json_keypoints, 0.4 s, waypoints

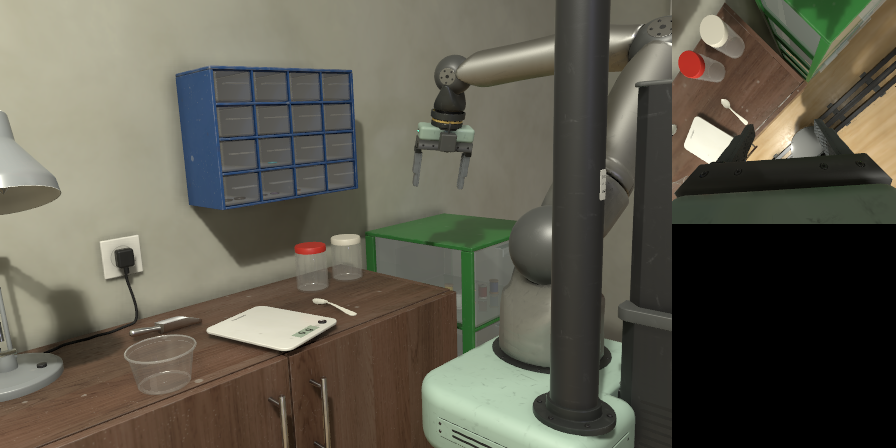R 398 -198 274, 25 -6 -97, -65 -75 -12, 85. Camera -338 732 403, 75 -64 -18, -66 -75 -6
{"arm": {"points": [368.6, -190.8, 390.1, 432.5, -158.2, 280.5, 364.1, -236.8, 267.6]}}

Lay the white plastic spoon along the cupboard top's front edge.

{"arm": {"points": [397.7, -119.8, 305.3, 461.8, -86.6, 199.7, 425.5, -167.2, 189.7]}}
